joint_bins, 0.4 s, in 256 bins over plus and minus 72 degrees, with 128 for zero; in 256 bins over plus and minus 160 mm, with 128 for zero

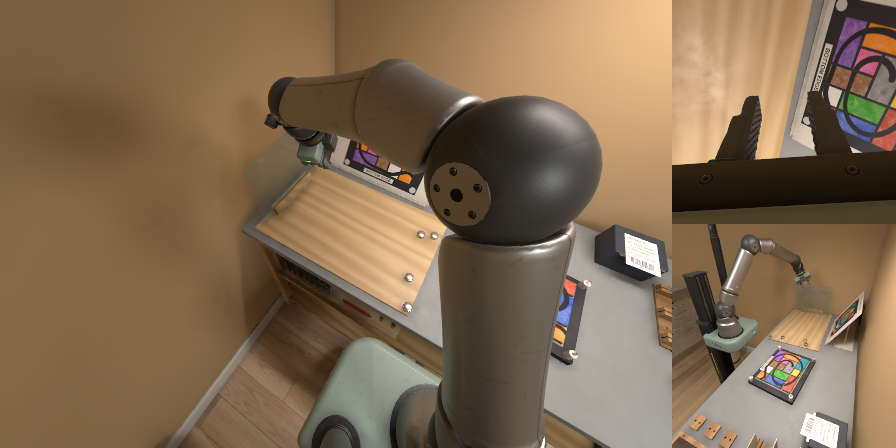R joints -49 26 16 88 -39 58 -24, 414 472 261, 48 0 -88, 85 26 47, 36. Torso joints 509. Base. Camera -6 188 690, 49 30 -82, 53 -85 0

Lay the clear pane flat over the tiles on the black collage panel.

118 153 137 87 109 149 55 84 128 128 128 128
